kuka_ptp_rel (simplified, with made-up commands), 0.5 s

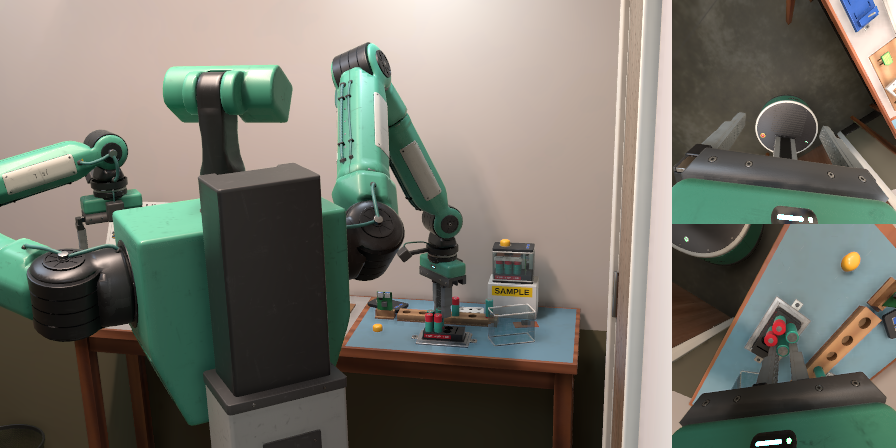R joints 134 18 134 120 56 27 -12, 349 -560 63, 0 1 -100, 100 8 0, 16. L joints 103 36 -82 117 -74 99 -97, 463 107 280, 0 0 -100, 0 -100 0, 110. Torso joints 529. Camera -1248 378 806, 88 -38 -28, -41 -91 -5

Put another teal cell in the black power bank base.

R: PTP_REL {A1 -0.41, A2 0.69, A3 0.61, A4 -0.20, A5 0.42, A6 -0.75, A7 -0.40}
R: GRIP(0.0)
